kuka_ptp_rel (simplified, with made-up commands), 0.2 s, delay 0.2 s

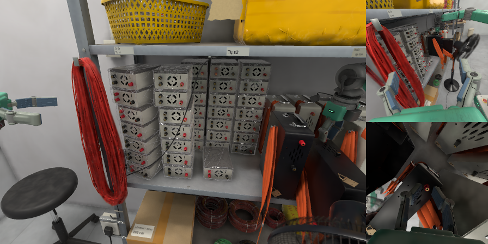R joints 122 64 56 70 101 84 -1, 547 -640 204, 11 -5 -99, 5 -100 6, 26. L joints 141 28 14 90 56 -65 62, 575 182 371, 13 -98 -17, -99 -14 5, 116. Torso joints 230. Base. Camera 133 -24 517, 88 -21 -42, -23 -97 0

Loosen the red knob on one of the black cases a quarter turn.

R: PTP_REL {A1 -0.60, A2 -0.84, A3 0.01, A4 -1.61, A5 0.84, A6 0.86, A7 -0.78}
L: PTP_REL {A1 0.07, A2 0.01, A3 -0.01, A4 0.09, A5 0.00, A6 0.04, A7 -0.03}
